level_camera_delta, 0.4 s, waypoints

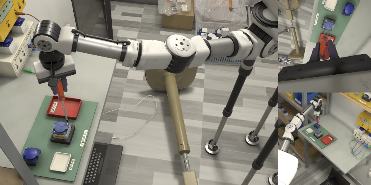R -250 802 635, -5 100 0, -92 -4 -39, 22. Base. Camera 1066, 0 79 61, 100 0 0

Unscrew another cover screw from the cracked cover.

R501500499494604501478 B500500500
